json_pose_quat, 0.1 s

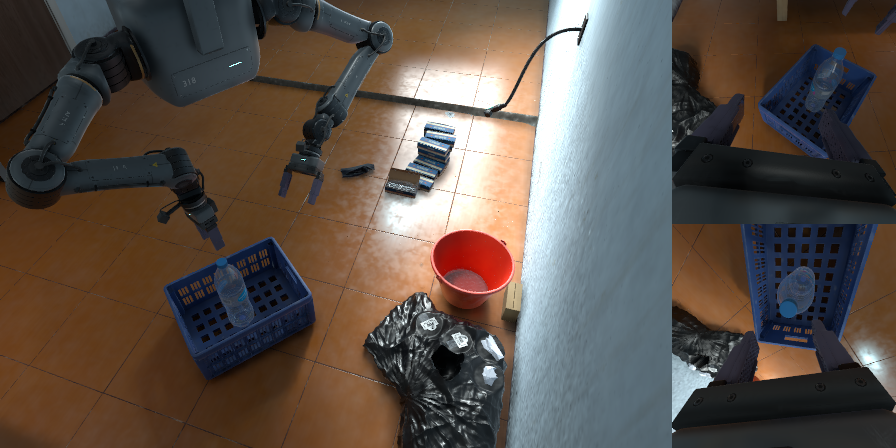R 285 -199 422, 21 4 -98, -97 -11 -21, 67. L 308 73 437, 41 -70 -59, -90 -42 -13, 94. Base. Camera 1194 -385 1398, -56 37 -74, 60 80 -5
{"right": {"position": [0.285, -0.199, 0.422], "rotation": [0.084, -0.740, 0.664, -0.068], "gripper": 0.067}, "left": {"position": [0.308, 0.073, 0.437], "rotation": [0.192, 0.736, -0.502, 0.412], "gripper": 0.094}, "base": [0.000, 0.000, 0.000]}

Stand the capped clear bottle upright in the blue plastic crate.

{"done": true}
